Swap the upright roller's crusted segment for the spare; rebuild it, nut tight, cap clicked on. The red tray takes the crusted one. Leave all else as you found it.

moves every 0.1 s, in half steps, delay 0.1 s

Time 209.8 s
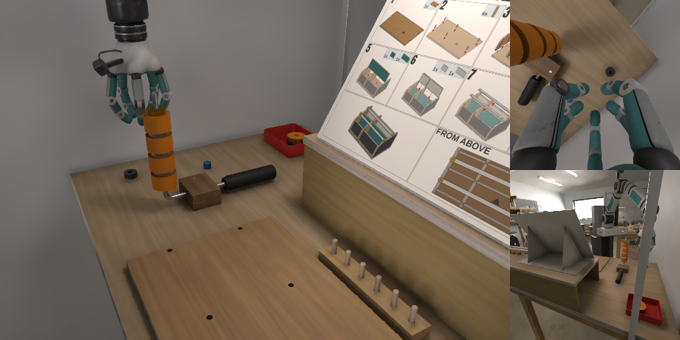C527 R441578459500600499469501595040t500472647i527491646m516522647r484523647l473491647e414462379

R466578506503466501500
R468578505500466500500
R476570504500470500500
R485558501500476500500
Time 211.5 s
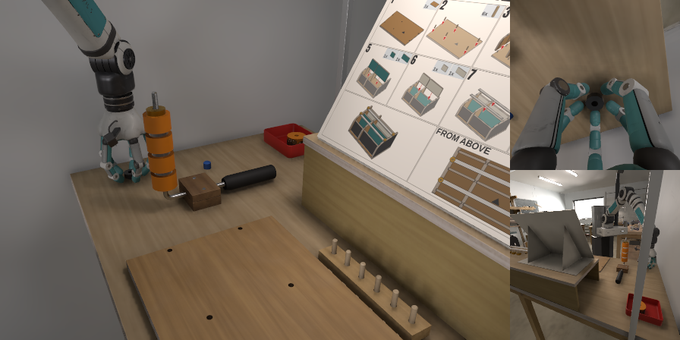C527 R432609461501600500438500578040t500472647i527491646m516522647r484523647l473491647e413476390

Rt500502500i499500500m499498500r501498500l502501500
Rt500506500i495501500m497495500r503496500l505502500
Rt500509500i492502500m495493500r505493500l508503500
Rt500511500i490503500m496496500r506491500l510503500
Rt500506500i495502500m496495500r503495500l505502500
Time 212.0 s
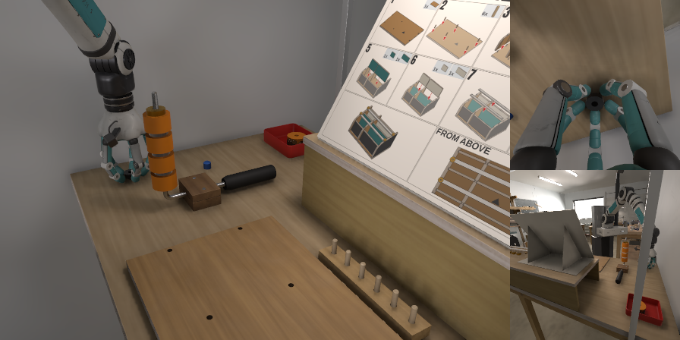C527 R432609461501600500438500578028t500479647i522493647m513517647r487518647l478493647e413475390

Rt500502499i499501499m498498499r501498499l502500499
Rt500507496i490503495m493490494r506491494l510503494
Rt500514492i482506489m488483488r512484488l519506488
Rt500518489i476508485m485479484r515479484l524508484
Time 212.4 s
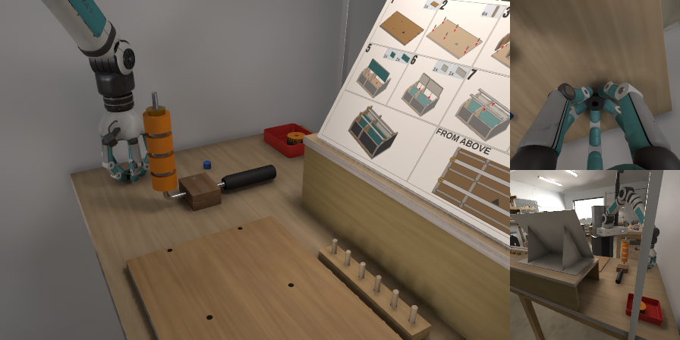C527 R432609461501600500438500578024t500481647i520494647m512516647r488516647l481494647e413476390

Rr515480485l524507485
Ri478507486r515481486l523506486
hold
hold
R499488498
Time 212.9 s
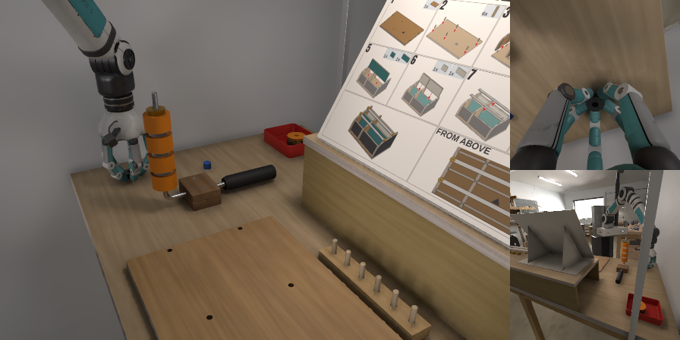C527 R432609461501600500438500578022t500482646i519494646m512515647r488516646l481495646e413475390

R501478497
R501474496501496502500
R501474491501490502500
R500466483500482500500
